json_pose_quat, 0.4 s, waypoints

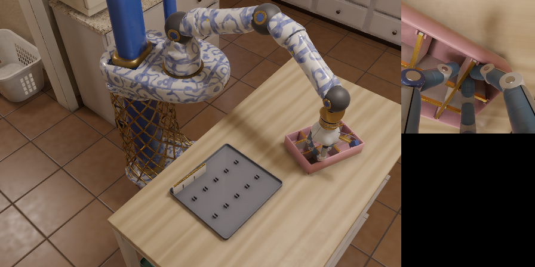R 637 -178 53, -1 4 -100, -67 -74 -3, 13, tips 0 -21 147, 10 6 147, -11 6 146. Base. Camera 641 -1093 1085, -29 61 -74, 91 40 -2
{"arm": {"position": [0.637, -0.178, 0.053], "rotation": [0.018, -0.933, 0.360, 0.011], "gripper": 0.013, "thumb": [0.000, -0.021, 0.147], "index": [0.010, 0.006, 0.147], "middle": [-0.011, 0.006, 0.146]}, "base": [0.000, 0.000, 0.000]}

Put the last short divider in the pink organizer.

{"arm": {"position": [0.633, -0.181, 0.083], "rotation": [0.018, -0.934, 0.356, 0.011], "gripper": 0.014}}
